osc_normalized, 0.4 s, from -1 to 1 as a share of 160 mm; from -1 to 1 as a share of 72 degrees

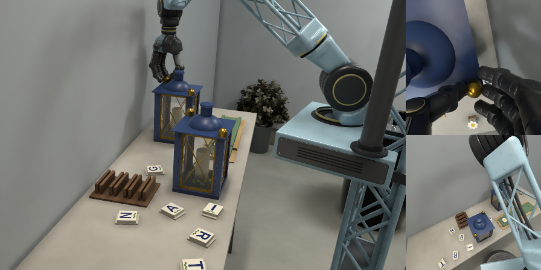R 779 -135 234, 0 0 -100, 100 3 0, 21, tips 0 -22 175, 30 14 176, 0 22 178, -30 13 176. Camera -131 1209 651, 44 -81 -38, -87 -50 7

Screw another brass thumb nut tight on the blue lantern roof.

[0.002, 0.001, 0.000, 0.000, 0.000, -0.063, 0.91, 0.000, -0.036, 0.011, 0.000, 0.017, 0.005, 0.000, 0.016, 0.005, 0.000, 0.015, 0.005]
